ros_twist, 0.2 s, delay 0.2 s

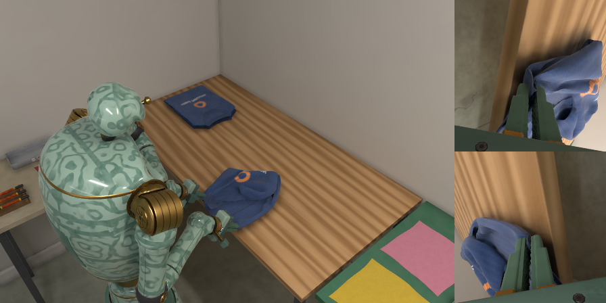R 400 -115 33, 76 0 -65, -65 0 -76, 4. L 398 100 33, 76 0 -65, 65 1 76, 6. Base. Camera -234 -895 1245, 47 61 -64, 78 -62 -2

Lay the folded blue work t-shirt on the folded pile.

right_twist: {linear: {x: -0.001, y: -0.001, z: -0.005}, angular: {x: 0.00, y: -0.02, z: 0.00}}
right_gripper: {position: 0.000}
left_twist: {linear: {x: -0.002, y: 0.002, z: -0.007}, angular: {x: 0.00, y: 0.00, z: 0.00}}
left_gripper: {position: 0.007}
cmd_vel: {linear: {x: 0.000, y: 0.000}, angular: {z: 0.00}}
